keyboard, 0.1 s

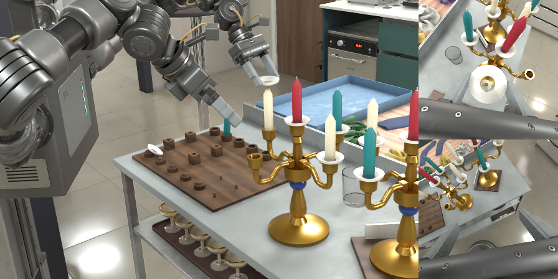R -2 364 1023, 56 78 28, 35 8 -93, 110. L 125 469 1529, 44 80 -41, -68 0 -73, 65. Camera 889, -3 39 92, 100 7 0

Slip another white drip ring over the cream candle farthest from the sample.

L> f3 s1 i1 x2
